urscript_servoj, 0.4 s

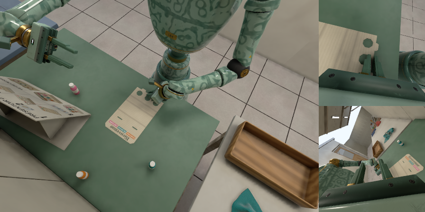R joints 63 28 -45 48 -85 112 -80, 546 -148 339, -18 97 -18, 71 0 -70, 40. L joints 14 20 -41 91 76 -77 -38, 346 30 16, 0 -62 -79, -100 1 0, 8. Torso joints 451. Base. Camera 718 260 761, -41 -18 -89, -55 83 8
servoj([1.0919, 0.4909, -0.7890, 0.8385, -1.4921, 1.9585, -1.3954]) # right
rq_move(162) # right
servoj([0.2391, 0.3419, -0.7117, 1.5957, 1.3223, -1.3428, -0.6658]) # left
rq_move(237) # left
set_torso([0.451])
set_base([0.000, 0.000, 0.0000])

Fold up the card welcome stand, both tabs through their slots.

servoj([1.0915, 0.4918, -0.7883, 0.8414, -1.4918, 1.9573, -1.3931]) # right
servoj([0.2373, 0.3592, -0.7122, 1.6503, 1.3226, -1.3588, -0.6282]) # left
rq_move(255) # left
set_base([0.000, 0.000, -0.0001])
